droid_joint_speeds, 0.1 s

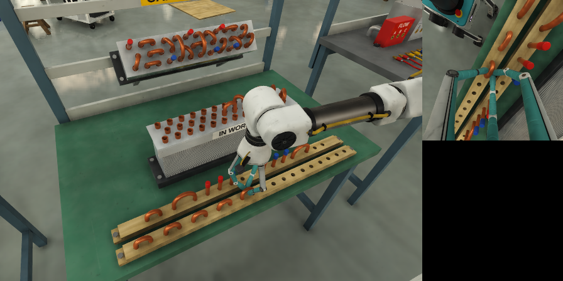R joints 44 49 -84 123 48 -82 76, 392 -160 22, 0 0 -100, 100 -1 0, 9, tips 0 -18 199, 6 4 199, -7 4 199. Torso joints 442. Base. Camera 85 134 620, 62 -34 -70, -46 -89 2

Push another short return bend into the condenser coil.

[-0.03, 0.04, -0.01, 0.10, -0.03, -0.02, 0.05, 0.97, 0.000, 0.000, 0.000, -0.004, -0.001, 0.010, 0.000, 0.000, 0.000, 0.000, 0.000, 0.000, 0.00]
